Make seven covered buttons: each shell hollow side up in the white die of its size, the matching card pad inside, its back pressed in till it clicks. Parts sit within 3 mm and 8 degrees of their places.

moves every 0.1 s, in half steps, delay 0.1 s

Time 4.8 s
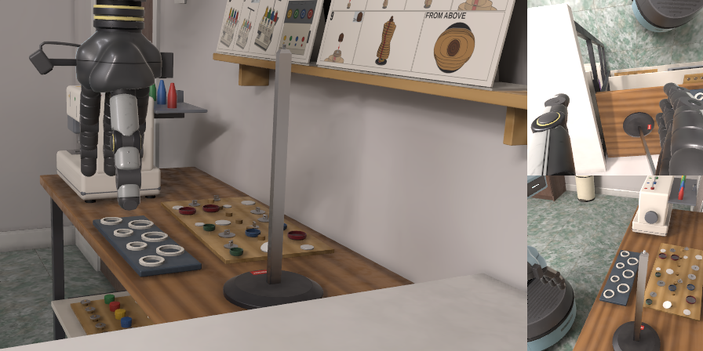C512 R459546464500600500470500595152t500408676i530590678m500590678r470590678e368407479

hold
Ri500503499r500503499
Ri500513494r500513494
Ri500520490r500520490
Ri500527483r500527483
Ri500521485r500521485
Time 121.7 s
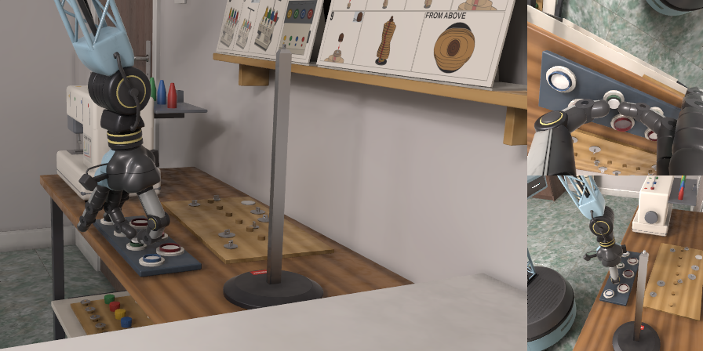C512 R449596557509599513424499565012t500479658i530618663m500515660r470618663e398427514

hold
hold
hold
R500502500i500502499m500499500r500502498
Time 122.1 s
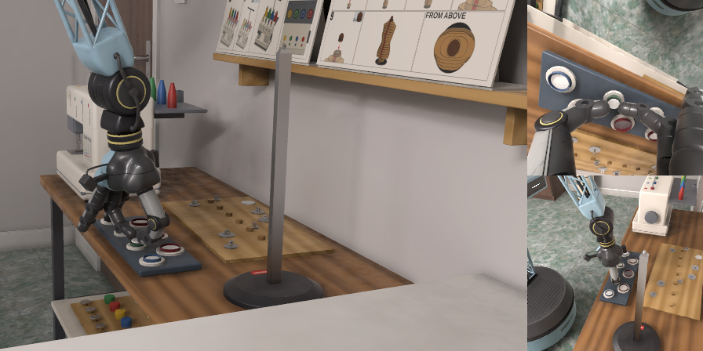C512 R449596557509599513424499565012t500479658i530618663m500515660r470618663e398427514

Rt500500501i500501500m500499500r500501500
R500500500t500499500m500501500
R500498500r500501499
R500490500t500498500i500499501m500502500r500499501
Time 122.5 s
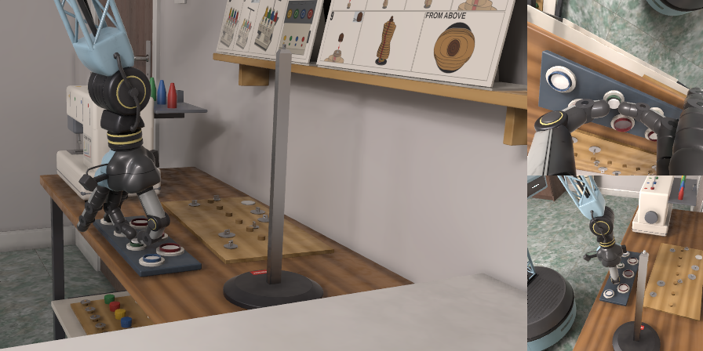C512 R449596557509599513424499565014t500479658i530618663m500516660r470618663e398427514

R500482503t500497500i500502499m500505500r500501499
R506472514t500494500i500504496m500508500r500504496
R516468530501500499500t500491500i500505495m500510499r500506495
R531476555503500497500t500493500m500508500r500506495
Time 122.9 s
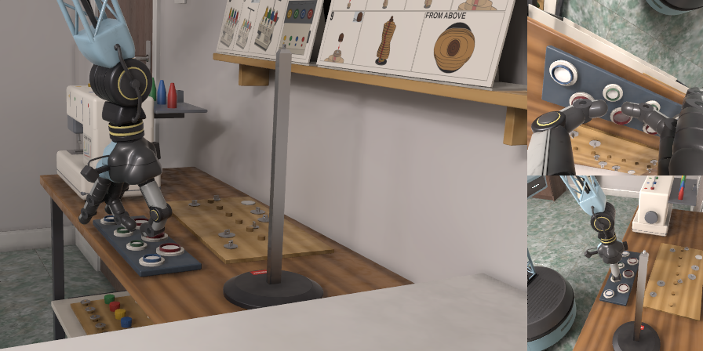C512 R451590562510599514424499565029t500472658i530618663m500524660r470623659e396425514

R541490577504500496500t500497500i500503497
R547500591504500496500m500502500r500501499
R549502595504500493500i500503497r500502498
R550502597505500491500r500503497
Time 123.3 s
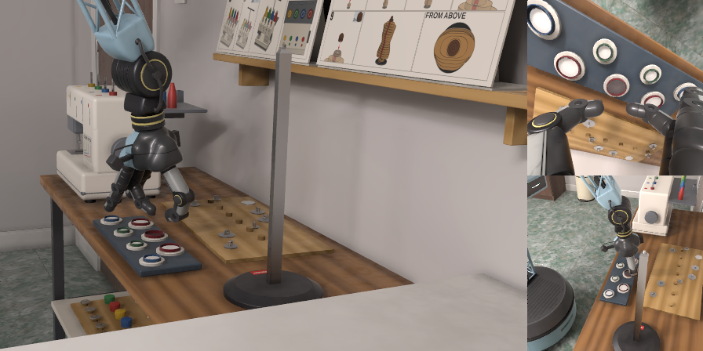C512 R461590582514598517424500565034t500470658i530616665m500527660r470622659e399429524

R552504598508500491500i500505496
R551504595508500491500
R551504595507500490500r500504496e512530562
R549502598507500490500i500505496e510532563
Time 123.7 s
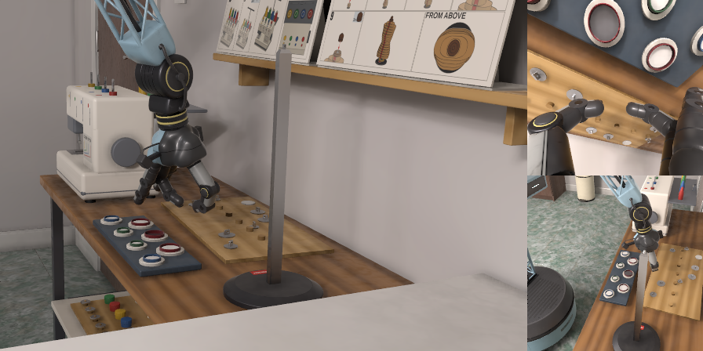C512 R473590604519596521424501565034t500470658i530620661m500527660r470622659e403436536

R550502597508500491500i500505496e511536559
R550504594508500491500i500504496e513540555
R550504597507500490500
R552504598507500490500i500503497
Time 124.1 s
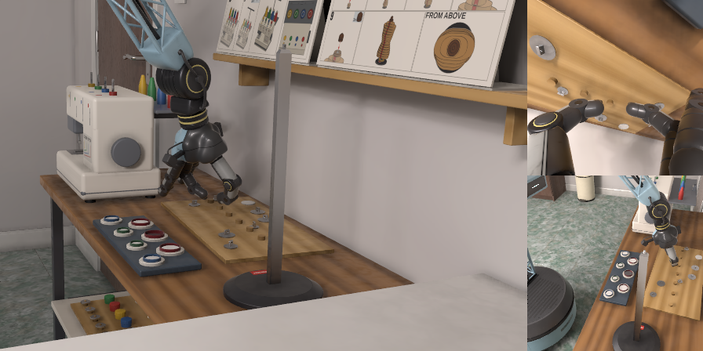C512 R483591625524593526424502565034t500470658i530621660m500527660r470622659e405445548

R550504597508500491500i500505496
R550504591507500493500
R545502587504500493500i500503497
R539502573504500493500
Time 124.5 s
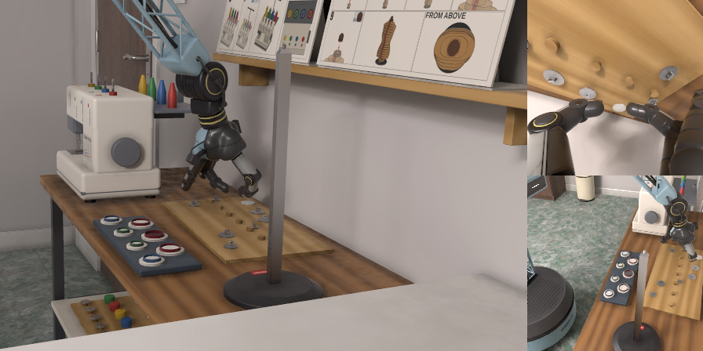C512 R493591642528592529424503565034t500470658i530625657m500527660r470622659e408458559

R530502557
R522500536
R512500519
R505500510
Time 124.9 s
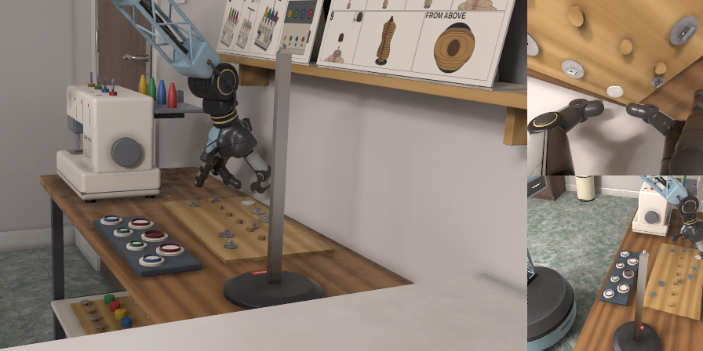C512 R497592652529591530424503565034t500470658i530625656m500527660r470622659e408464564

hold
hold
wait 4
R500502500
R501508499500500503500
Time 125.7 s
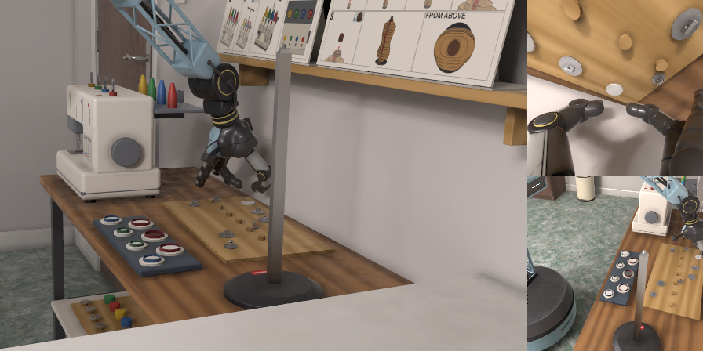C512 R498592652530591530424503565034t500470658i530625656m500527660r470622659e408465565

R503518500497500506500
R503526500496500507500
R500528503496500510500
R500526500496500510500
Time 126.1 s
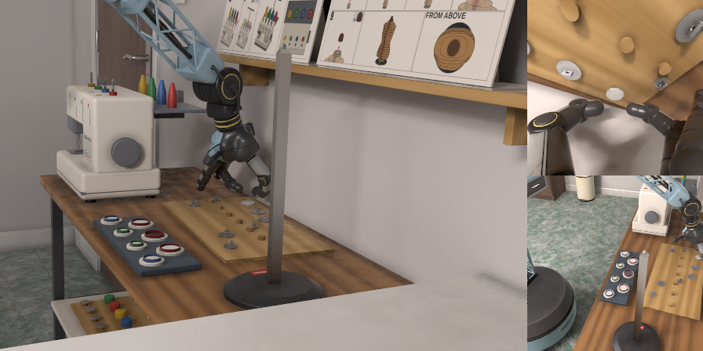C512 R498596652526592528424501565034t500470658i530625656m500527660r470622659e410471565

R503522497497500506500
R500514500
R500504500
hold
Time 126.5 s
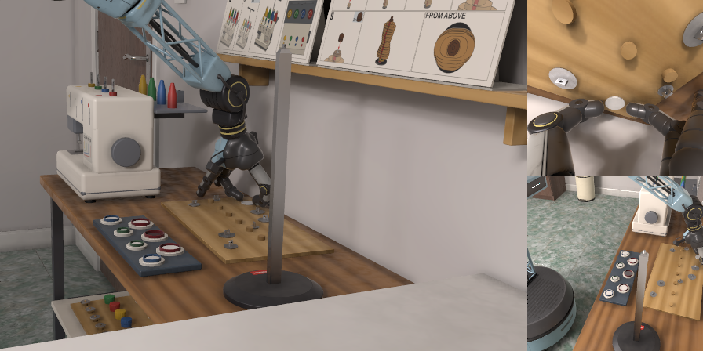C512 R498600652522594527424500565033t500471658i530625656m500527660r470622659e410475566

Rt500499500
hold
Rt500501500m500498500r500503498
Rt500504500m500495500
hold
Rt500504500m500495500
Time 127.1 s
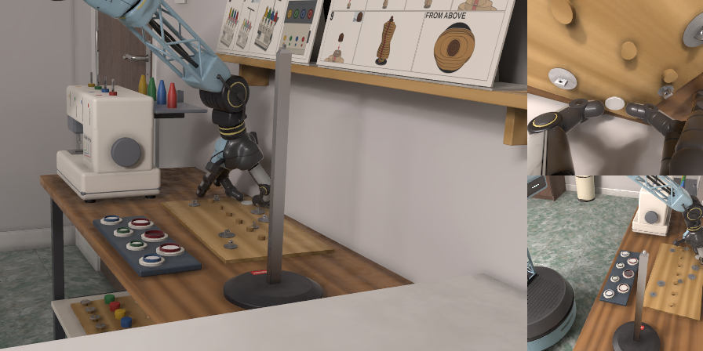C512 R498600652522594527424500565029t500472657i530625656m500524660r470624658e410475566

Rm500495500
Rt500498500m500500501
Ri500498502m500499500r500498502
Ri500496503r500497503
